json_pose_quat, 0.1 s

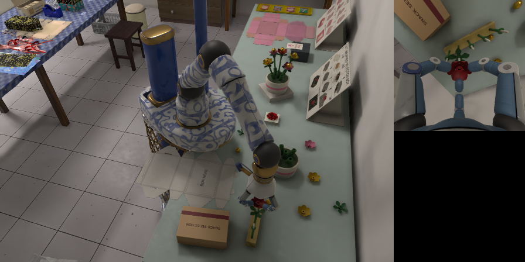R 555 -97 201, -2 2 -100, 39 92 1, 36, tips 0 -25 132, 22 13 133, -23 13 133. Base. Camera 892 -553 1085, -59 40 -70, 60 80 -5
{"arm": {"position": [0.555, -0.097, 0.201], "rotation": [0.011, -0.197, -0.980, -0.009], "gripper": 0.036, "thumb": [0.000, -0.025, 0.132], "index": [0.022, 0.013, 0.133], "middle": [-0.023, 0.013, 0.133]}, "base": [0.000, 0.000, 0.000]}

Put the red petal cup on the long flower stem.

{"arm": {"position": [0.554, -0.097, 0.189], "rotation": [0.022, -0.201, -0.979, -0.022], "gripper": 0.021, "thumb": [0.000, -0.023, 0.131], "index": [0.019, 0.012, 0.131], "middle": [-0.019, 0.010, 0.131]}}
